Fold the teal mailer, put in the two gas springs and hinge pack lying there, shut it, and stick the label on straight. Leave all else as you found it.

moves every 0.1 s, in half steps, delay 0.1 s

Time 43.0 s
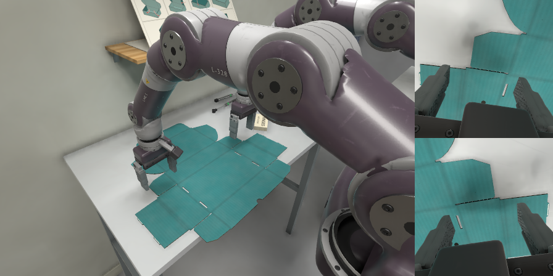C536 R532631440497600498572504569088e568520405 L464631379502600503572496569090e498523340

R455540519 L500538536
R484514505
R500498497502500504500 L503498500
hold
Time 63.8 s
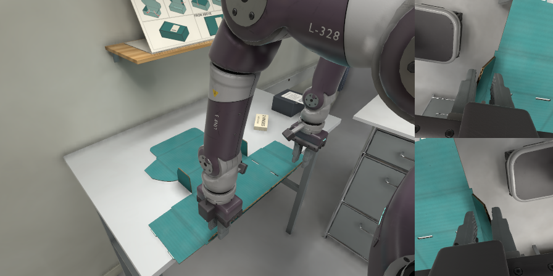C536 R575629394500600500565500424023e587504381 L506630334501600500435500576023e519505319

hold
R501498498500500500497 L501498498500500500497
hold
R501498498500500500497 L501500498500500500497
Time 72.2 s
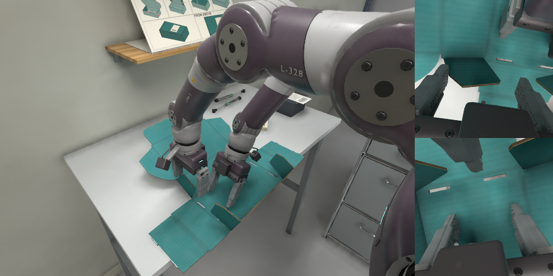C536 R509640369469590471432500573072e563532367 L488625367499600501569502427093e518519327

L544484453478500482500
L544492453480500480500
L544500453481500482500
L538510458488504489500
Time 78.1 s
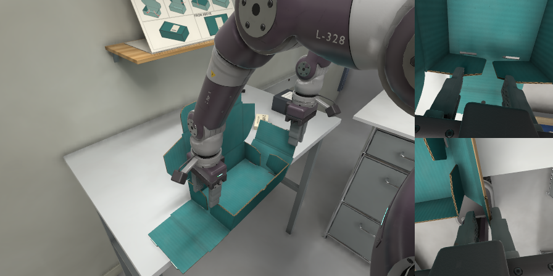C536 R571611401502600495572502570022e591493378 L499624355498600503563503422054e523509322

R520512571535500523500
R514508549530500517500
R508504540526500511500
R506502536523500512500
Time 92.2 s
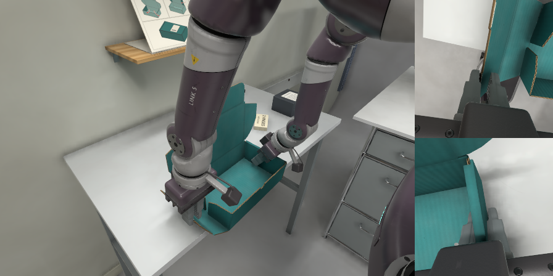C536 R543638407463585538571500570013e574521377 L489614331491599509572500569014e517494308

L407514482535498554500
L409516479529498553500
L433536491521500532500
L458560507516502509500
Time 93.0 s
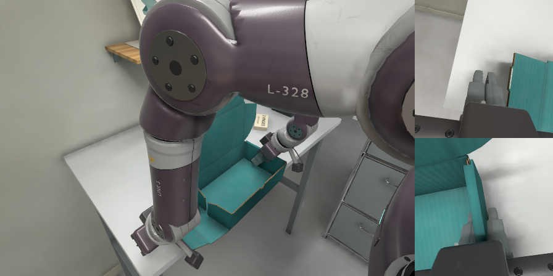C536 R543638406463585537571500570013e574521377 L464633332462584538572501570005e501515302

L501500498
hold
hold
hold
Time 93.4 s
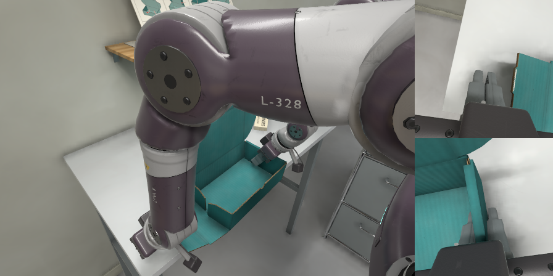C536 R543637406463585538571500570013e574521377 L464634332463584540572499569005e500517301

L500498500
L500498500
L500498500
L500498500
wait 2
L513470509499498502527
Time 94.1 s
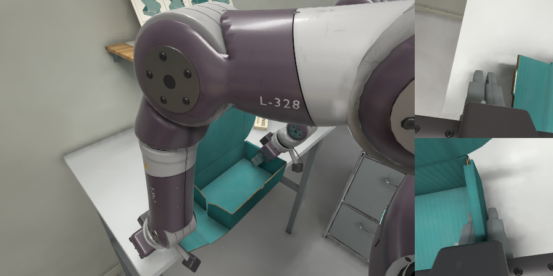C536 R543637406463585538571500570013e574521377 L464634332463584540572500569005e500517301

L525442520499498502540
L536424528500500500540
L544426534498500499525
L549430545500500500500
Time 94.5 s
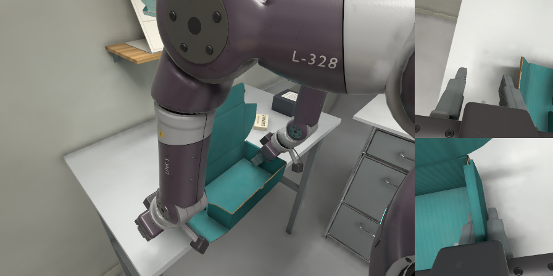C536 R543637406463585538571500570013e574521377 L469622336462584539572500570059e505508303

L556440552500500500508
L560454558
L561466559
L560476558501502498500
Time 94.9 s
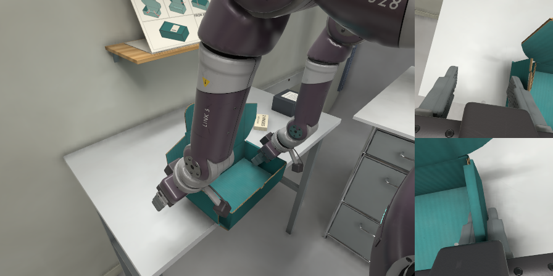C536 R543637406463585538571500570013e574521377 L480611347461584538571501570069e518497308

L556486552
L553502550
L551520546500500500504
L542540540
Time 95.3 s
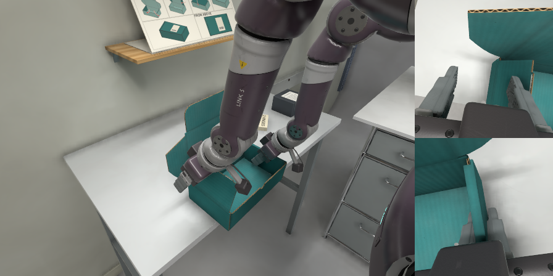C536 R543637406463585538571500570013e574521377 L491609358461584539571501570069e527495314

L534552532
L528564523
L521568515501502498485
L513568507
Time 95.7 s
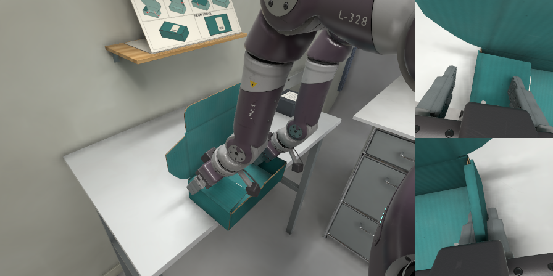C536 R543638406463585538571500570013e574521377 L497621364461584539571501570069e530504323

L504564498501500498487
L499550494
L500544490498500499484
L495532494
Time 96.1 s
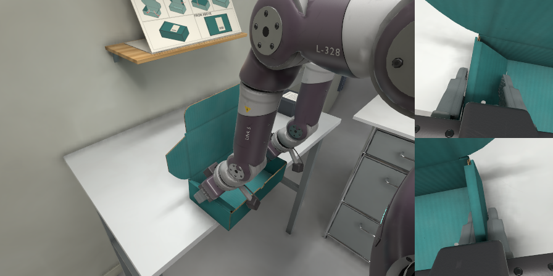C536 R544638406464585537572500570014e574521377 L497632364461583539571500570037e528515328

L496534495498502499490
L493520493500500500484
L489514487500500500490
L489514487497498500490
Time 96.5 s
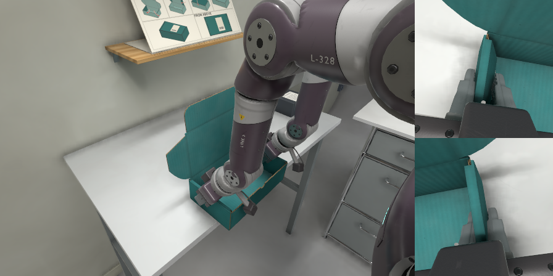C536 R544638407464586537572500570013e574521377 L497634364463583541572498569025e526518328

L491514489495498504490
L493512490495498504490
L493510490495498504490
hold
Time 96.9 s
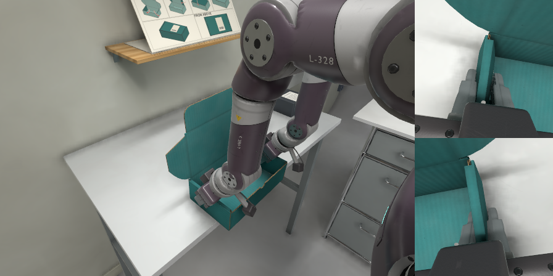C536 R544638406464586537572500570013e574521377 L496634363464583542572497569022e525518327

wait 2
L491514491
L491516489
hold
L491516489492498504490
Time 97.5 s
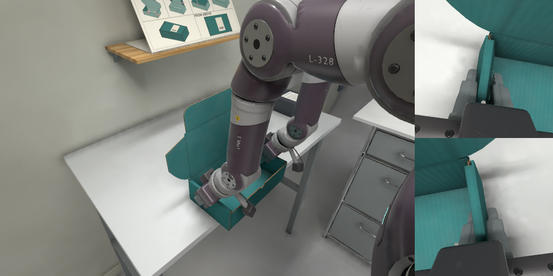C536 R543638406463585537571500570013e574521377 L496634363464583542572497569021e524518326

L491512489
L491510489
hold
L491508491
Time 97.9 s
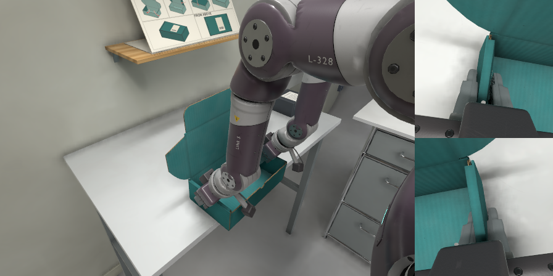C536 R543638406463585537571500570013e574521377 L496634363464583542572496569020e524518326

hold
hold
hold
hold
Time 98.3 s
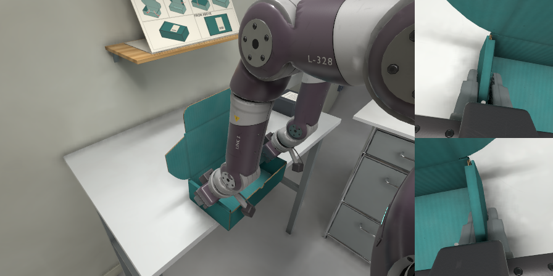C536 R543638406463585537571500570013e574521377 L496634363464583542572497569019e524518326

L494510491
L493512490
L493516490
hold
hold
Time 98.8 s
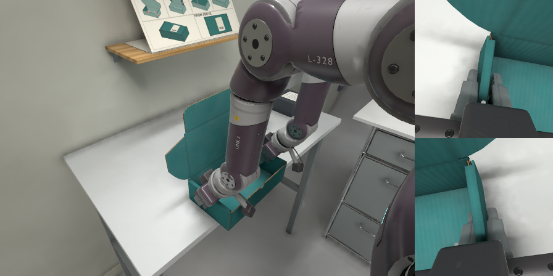C536 R543638406463585537571500570013e574521377 L496634363464583542572497569019e524518326

L493512490
L493510490
hold
hold
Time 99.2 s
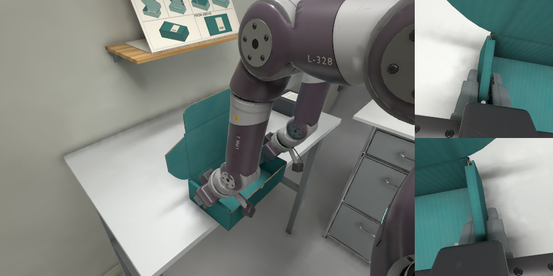C536 R543638406463585537571500570013e574521377 L496634363464583542572497569018e524518326

hold
L491512489
L491516489
hold
hold
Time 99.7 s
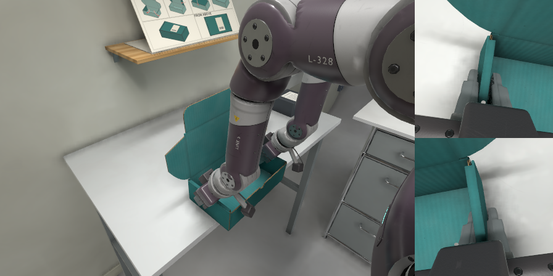C536 R543638406463585537571500570013e574521377 L496634363464583542572497569018e524518326

L491514489
L491510489
hold
L491508489492498504490
hold
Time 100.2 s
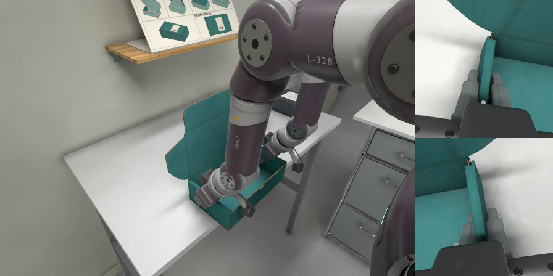C536 R543638406463585537571500570013e574521376 L495634363464583542572497569018e524518326

L493510490495498504500
hold
hold
hold
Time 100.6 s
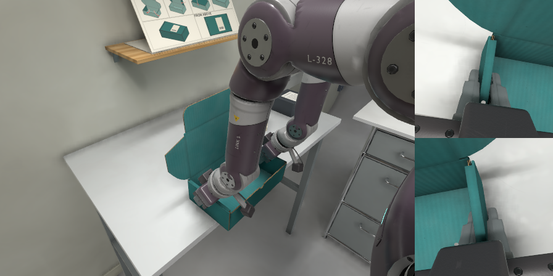C536 R543638406463585537571500570013e574521376 L495634362463584541572498569015e524518326

hold
L494514491
L493516490
hold
hold
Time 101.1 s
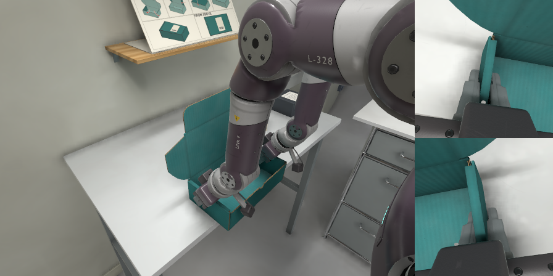C536 R543638406463585537571500570013e574521376 L495634362463584541572498569015e524518326

L493514490
L493510490
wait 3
L496502492
L496496492
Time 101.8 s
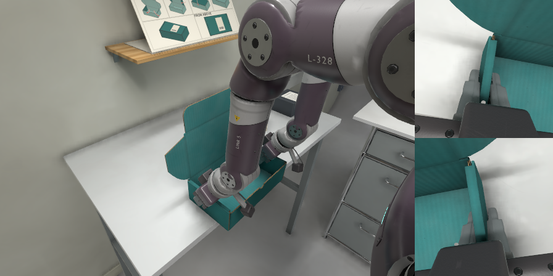C536 R543638406463585537571500570013e574521376 L495634362463584540572498570015e524518326

hold
L497496493
L499498494
hold
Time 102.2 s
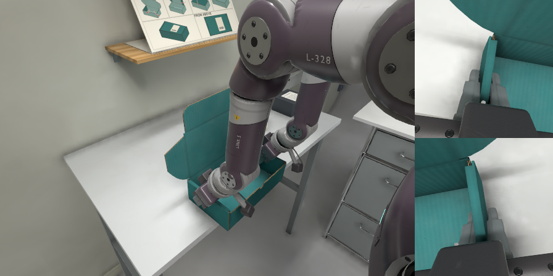C536 R543638406462585537571501570013e574521376 L495634362462583540572499570014e525518326

hold
L498514496497500500506
L498530496
L499534494496500502506
L500540493497500500506
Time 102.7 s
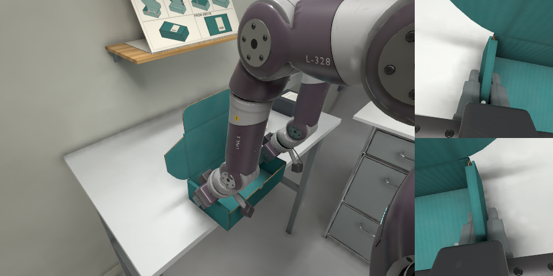C536 R543638406463585538572500570013e574521376 L494635362462583540572499570016e524519327

L499536494
L499532494497500500506
L499532494499500502500
L499530494
